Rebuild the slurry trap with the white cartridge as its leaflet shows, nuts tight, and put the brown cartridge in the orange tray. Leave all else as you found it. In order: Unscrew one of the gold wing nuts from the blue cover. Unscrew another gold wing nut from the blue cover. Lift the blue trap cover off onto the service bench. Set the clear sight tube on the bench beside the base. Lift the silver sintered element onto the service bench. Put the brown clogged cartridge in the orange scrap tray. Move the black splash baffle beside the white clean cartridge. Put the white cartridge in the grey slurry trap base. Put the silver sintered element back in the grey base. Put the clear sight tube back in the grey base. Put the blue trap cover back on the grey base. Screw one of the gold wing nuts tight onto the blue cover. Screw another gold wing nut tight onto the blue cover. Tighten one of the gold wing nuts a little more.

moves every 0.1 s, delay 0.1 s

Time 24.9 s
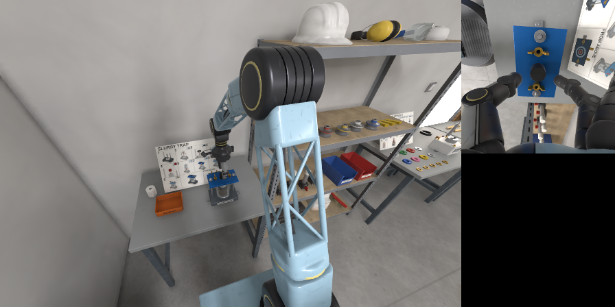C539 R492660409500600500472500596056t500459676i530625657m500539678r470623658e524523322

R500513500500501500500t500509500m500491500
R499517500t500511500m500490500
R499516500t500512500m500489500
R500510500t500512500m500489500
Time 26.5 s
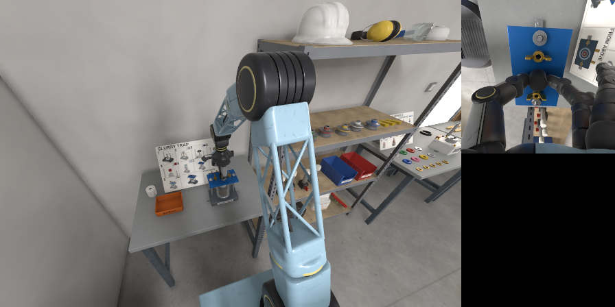C539 R492666409500600500473500596025t500474675i530602674m500523678r470601674e523524324

R501474501
R507477508
R514483517
R522490527
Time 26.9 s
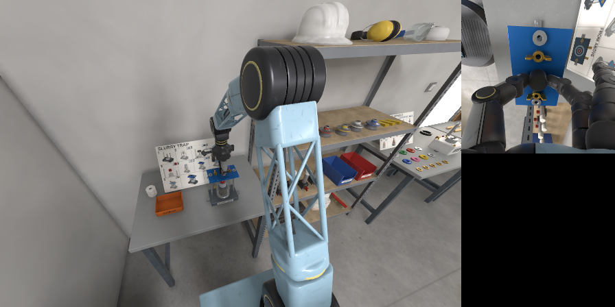C538 R494657412500600500472500596025t500474675i530600675m500523678r470599675e525523322

R527494534
R529499537
R529505536
R528512535
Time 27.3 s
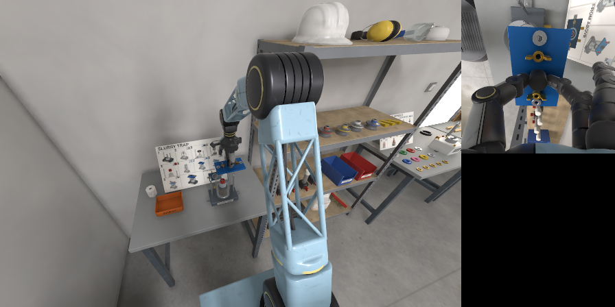C539 R505656426500600500472500596025t500474675i530600675m500523678r470599675e528528332

R527517534
R525523531
R523528528
R520534523
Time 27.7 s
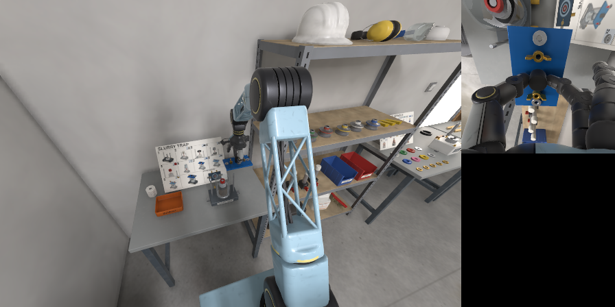C539 R517665441500600499472501596025t500474675i530600675m500523678r470599675e531537345

R516538519
R512541515
R509542511
R505543507
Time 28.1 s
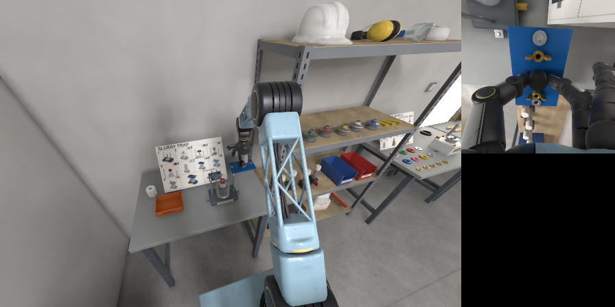C539 R523683449500600499473501596025t500474675i530600675m500523678r470599675e533548357

R503543504
R502537502
R501528500
R500517499
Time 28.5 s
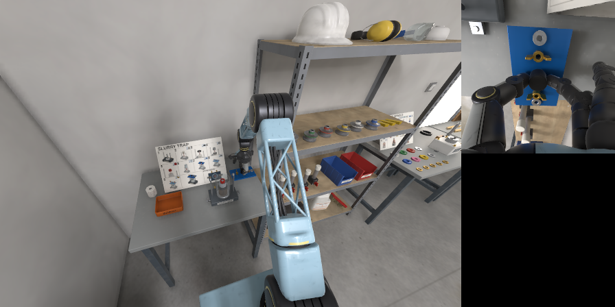C539 R525701450500600499473501596025t500474675i530600675m500523678r470599675e533557364

R500509499
R500503499
hold
hold
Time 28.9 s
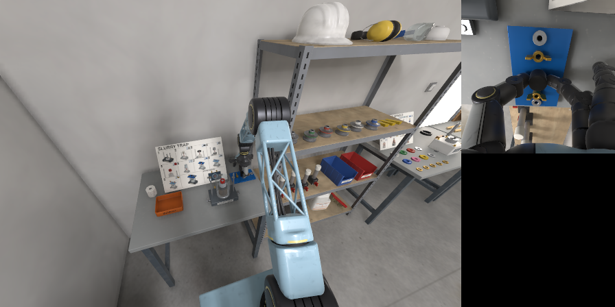C539 R525706450500600500473500596025t500474675i530600675m500523678r470599675e532558365

hold
R500499500t500510497m500485495
Rt500501500m500499500
Rt500499500m500501500
hold
Rt500499499m500500499
R500499500m500501500
R500493500t500496500i500502499m500505500r500502499
R500484500t500491500i500513492m500509500r500513492
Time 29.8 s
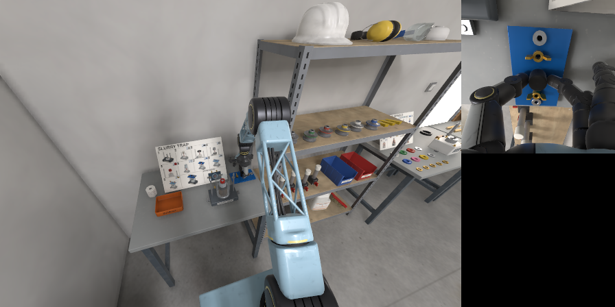C539 R525705450500600500473500596030t500471675i530600675m500526678r470599675e532558365

R499470499t500489500i500514491m500511500r500519488
R499459498t500488500i500513491m500511500r500518487
R497451495t500488500i500512491m500511500r500511491
R494449492t500488500i500511491m500511500r500507494
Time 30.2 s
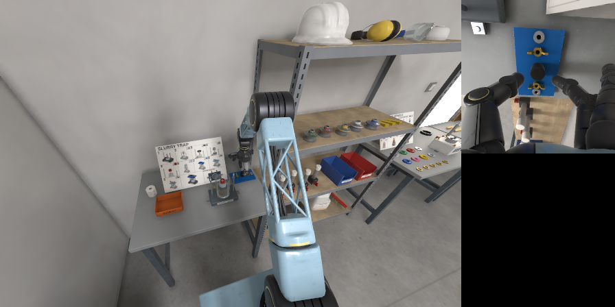C539 R524691450500600500473500596055t500460676i530615665m500538678r470618663e533549358

R489450487t500488500m500511500r500505496
R485453481t500488500m500512500
R480459475t500488500i500504496m500512500r500501499
R475466470t500488500m500512500
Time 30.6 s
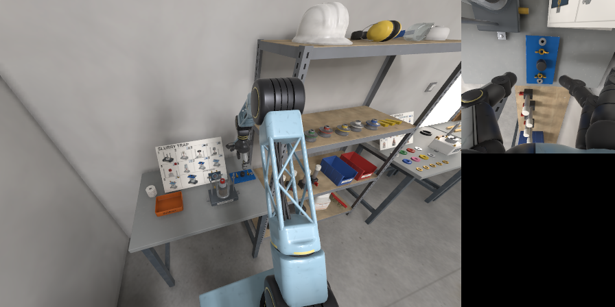C539 R519669443500600501473499596082t500446676i530621660m500552678r470625657e531536344

R471476465t500488500m500511500
R469484461t500488500m500511500r500503497
R467494459
R467503459
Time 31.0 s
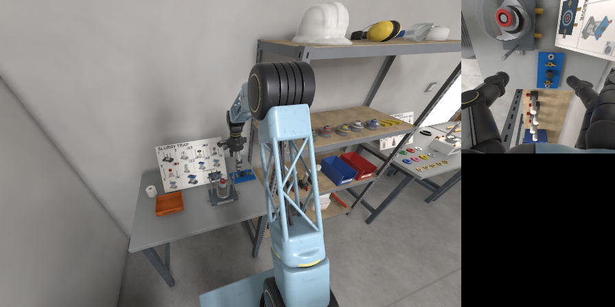C539 R506660428500600501473499596110t500432676i530622660m500566678r470622660e527527331

R468512462
R472518465
R480520475
R489518487
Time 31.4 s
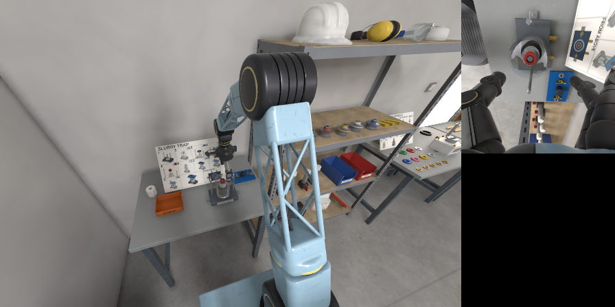C539 R493666412500600500473500596115t500429676i530622660m500568678r470622659e522525326

R497511495
hold
R500499500
hold
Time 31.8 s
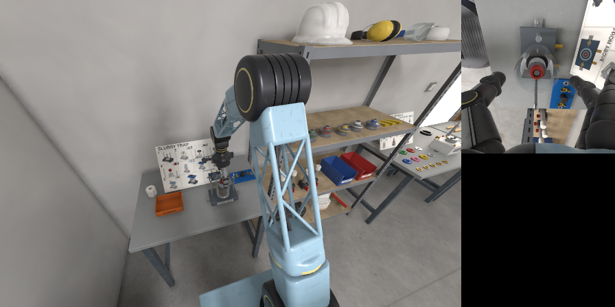C539 R492670410500600500473500596115t500429676i530622660m500568678r470622659e521526327

hold
R500500500
R500505500t500507500i500503497m500497500r500503497
R500515500t500510500m500494500
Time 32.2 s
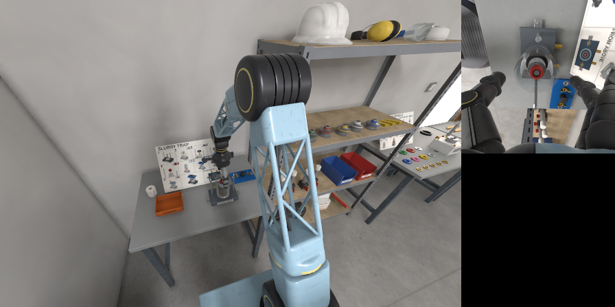C539 R491670410500600500473500596115t500430676i530622660m500568678r470622659e521526327

R500522500t500512500m500491500
R500523500m500489500r500503497
R500518500t500505500m500489500
Rt500493500m500499500
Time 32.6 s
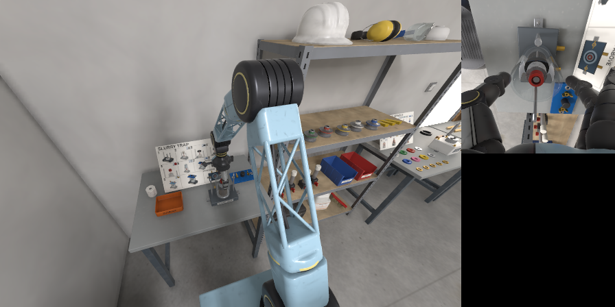C539 R491679410500600500473500596093t500440676i530621660m500557678r470621660e519530332

Rt500498500i500502498m500496500r500502498
Rt500511500i500499501m500481498r500499501
Rt500521499i500496504m500470496r500496503
Rt500521498i500493505m500472495r500493505
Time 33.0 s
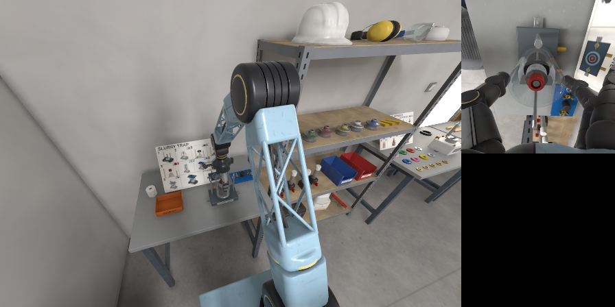C539 R491680410500600500473500596085t500441676i530619662m500549678r470619662e519530332

Rt500523498i500492506m500471495r500492506
R500500500t500522498i500492505r500492505
Ri500492505r500492505
Ri500493504r500493505
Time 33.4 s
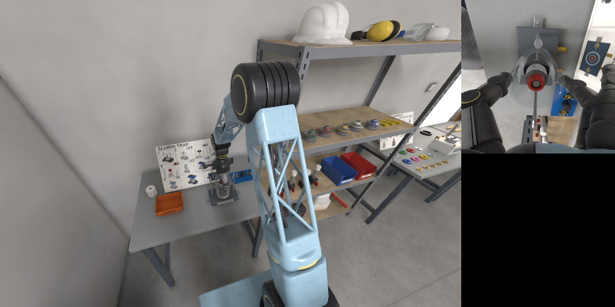C539 R491680410500600500473500596083t500442676i530609669m500549678r470609669e519530332

R500496500t500520499i500492504m500471495r500492505
R500488500i500493504m500472495r500495503
R500476500i500493503r500501499
R501463499i500494503r500500499
